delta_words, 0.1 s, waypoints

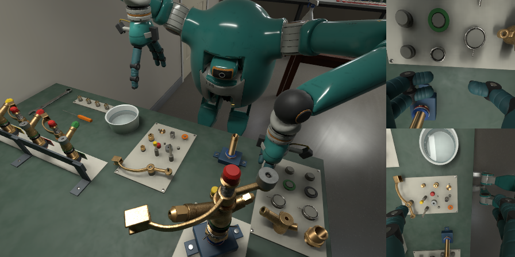R -132 289 558, 0 100 1, 38 -1 93, 126, tips 0 -75 146, 12 74 147, -12 74 147. L 206 473 322, 0 100 0, -38 0 -93, 46, tips 0 33 129, 12 -31 131, -12 -31 131. Base. Camera 537, 1 69 73, 100 -2 0

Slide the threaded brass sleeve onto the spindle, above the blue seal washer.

R right 1 ccw 1 L right 42 up 7 near 69 tipaway 0 open 1t500500500i500500500m500500500 B501499500
